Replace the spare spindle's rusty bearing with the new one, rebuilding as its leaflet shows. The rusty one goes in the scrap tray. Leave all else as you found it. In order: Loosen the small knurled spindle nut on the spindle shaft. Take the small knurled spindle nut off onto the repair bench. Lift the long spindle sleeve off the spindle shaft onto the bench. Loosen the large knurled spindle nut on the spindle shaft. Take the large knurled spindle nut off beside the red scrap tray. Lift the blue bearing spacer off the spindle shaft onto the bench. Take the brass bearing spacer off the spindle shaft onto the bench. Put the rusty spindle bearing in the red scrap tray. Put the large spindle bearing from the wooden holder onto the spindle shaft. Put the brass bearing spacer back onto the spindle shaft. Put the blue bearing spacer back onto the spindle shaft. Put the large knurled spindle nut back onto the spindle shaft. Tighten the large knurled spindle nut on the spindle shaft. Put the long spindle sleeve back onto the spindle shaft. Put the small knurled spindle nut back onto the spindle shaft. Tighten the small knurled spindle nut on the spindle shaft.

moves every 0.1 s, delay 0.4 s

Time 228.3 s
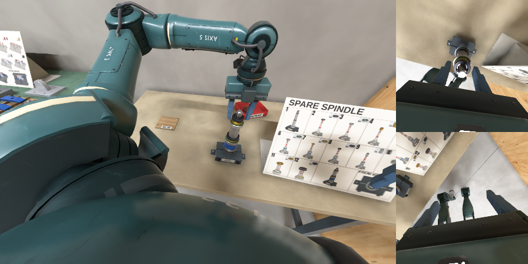C546 R593563268499600501569501427110e619520199 L535574341500600500600500502050e461518354 E546546

L500500500500495500460
L500500500500510500460
L500500500500523500500
L500500500500539500500
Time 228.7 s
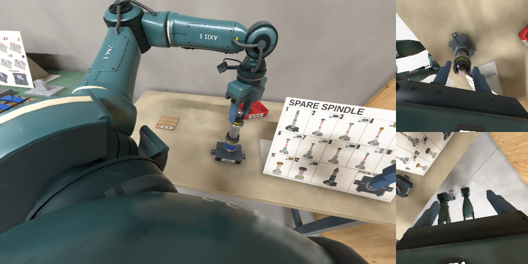C546 R592563268499600501569501427110e619520199 L535574341500600501578500563049e461517353 E546546

L500500500500552500500
L500500500500557500500e500504501
L500500500500559500500
L500500500500559500500
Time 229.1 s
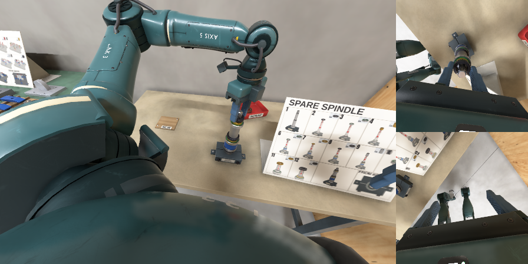C546 R592563268499600501569501427110e619520199 L535574341500600501584500555039e461517353 E546546

L500500500500558500500
L499500500500558500500e500504501
L499500500500559500500
L499500500500559500500
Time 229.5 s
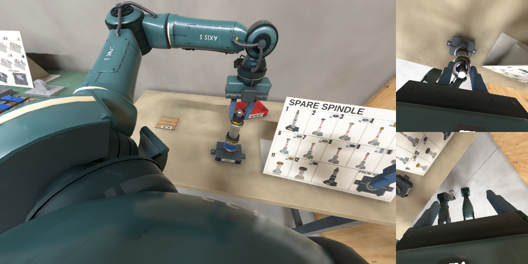C546 R593563268499600501569501427110e619520199 L535574341500600501598500479039e461519354 E546546

L499500500500558500500
L499500500500559500500e501503501
L499500500501559500500
L499500501501559500500
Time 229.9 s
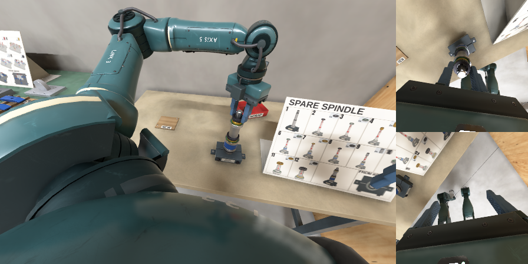C546 R592563268499600501569501427110e619520199 L535574341500600500549500413039e461521355 E546546

L499500501500559501500
L499500501501559501500e501501500
L499500501501558500500
L499500501500558500500
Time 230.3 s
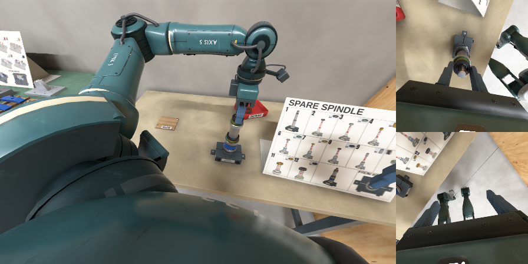C546 R592564268499600501569501427110e619520199 L535575340500600500467501406039e461524355 E546546

L499500501500559500500
L500501501500558500500e499504501
L500501501500558500500
L500500501501559500500
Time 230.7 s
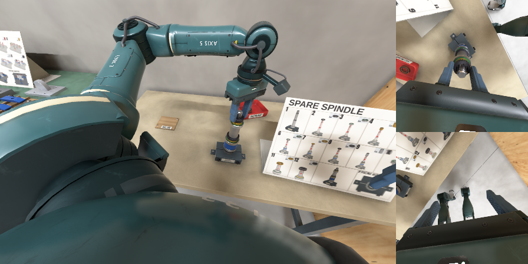C546 R592564268499600501569501427110e619520199 L535574340500600501407500463039e462525356 E546546

L500500501501557500500
L500500501500545500500e500501500
L500500501500532500500
L500500501501518500500
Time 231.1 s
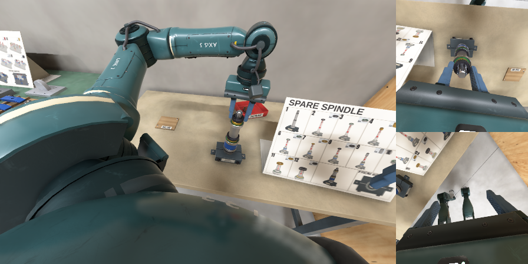C546 R593563268499600501569501427110e619520199 L535574340500600500411500545039e462527356 E546546

hold
hold
hold
L500500501500500500511
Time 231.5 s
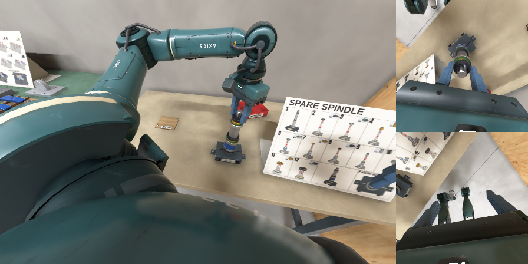C546 R593563268499600501569501427110e619520199 L535574340500600500457500590039e462528356 E546546

L500500501500498500500
L500500501501488500500
L500500500501476500500
L500500499500461500500
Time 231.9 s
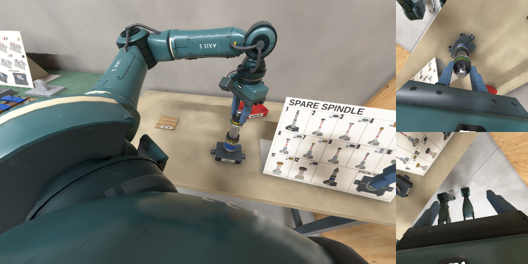C546 R593563268499600501569501427110e619520199 L535574340500600500463500593039e462528356 E546546

L500500499500449500500e501494499
L500500500500443500500
L500500500500442500500
L500501500500442499500
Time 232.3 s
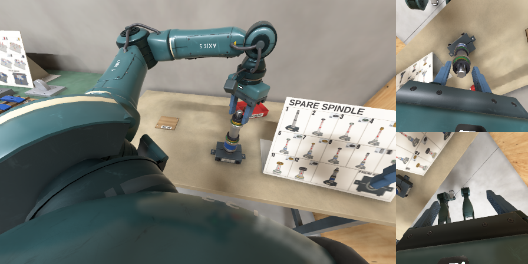C546 R592563268499600501569501427110e619520199 L535574341500600501442499581050e462528356 E546546

L500500500500441499500e498495499
L500500500500441500500
L500500500499441500500
L500500500500442500500e499495499
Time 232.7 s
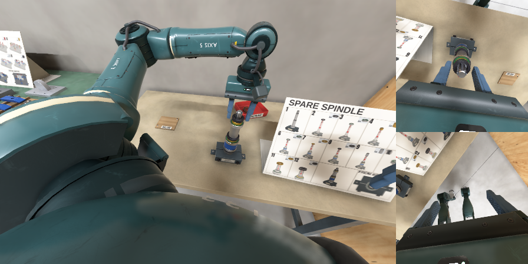C546 R592564268499600501569501427110e619520199 L535575341500600501401500514050e462527356 E546546

L500499500500442499500
L500500499500442499500
L500500500500442500500e499495499
L500500501500441500500
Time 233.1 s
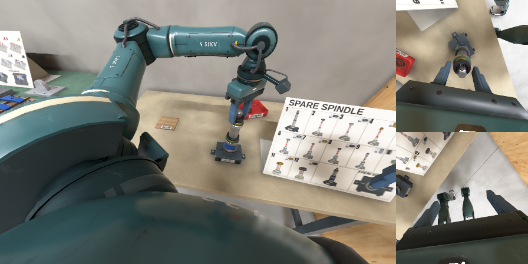C546 R592564268499600501569501427110e619520199 L535575341500600500425500434050e462525356 E546546

L500500500500441500500
L500500499500442500500e501493498
L500500500500442500500
L501500500500442499500
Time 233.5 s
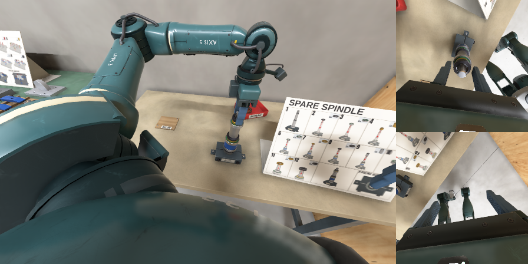C546 R593564268499600501569501427110e619520199 L535575341500600501499501400050e461523355 E546546

L500500500500442500500
L500500500500441500500e500493498
L500500500500442500500
L500500500500442500500
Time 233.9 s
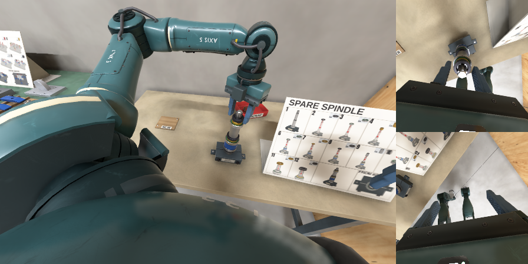C546 R592563268499600501569501427110e619520199 L535574341500600501574500433050e461521355 E546546

L500500500500444500500
L500500500500454500500e500493498
L500500500500467500460
L500500500500482500460
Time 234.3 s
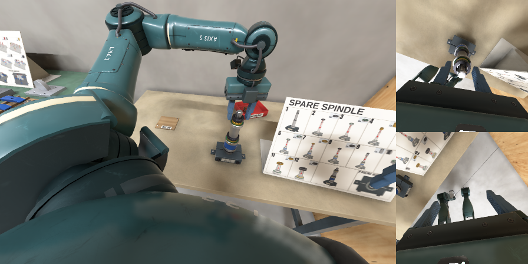C546 R593563268499600501569501427110e619520199 L535575341500600501599500512050e461518354 E546546

L500500500500495500460
L500500500500510500460
L500500500500524500500
L500500500500539500500
